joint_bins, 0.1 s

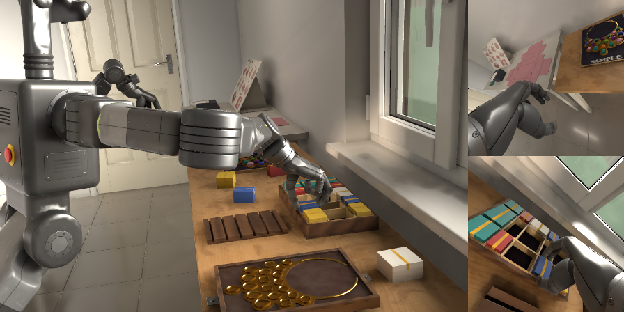R joints 88 87 -94 117 45 -66 80, 453 -461 49, 3 0 -100, 81 -59 2, 38, tips 15 20 124, 23 73 125, 7 73 125, -10 42 56, -22 41 51. L joints 55 47 -19 115 49 -102 31, 516 301 172, 0 0 -100, -100 0 0, 47, tips 15 -16 125, 24 -78 125, 6 -78 126, -10 -40 66, -22 -39 59. Torso joints 192. Base. Camera -340 -1070 466, 65 71 -28, 72 -69 -8

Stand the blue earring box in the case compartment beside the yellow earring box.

128 128 128 128 128 128 128 101 128 125 128 128 131 128 128 131 128 128 128 128 128 127 128 128 128 128 128 128 128 128 126 128 128 128 128 128 128 128 128 128 128 128 128 128 128 128 128 128 128 128
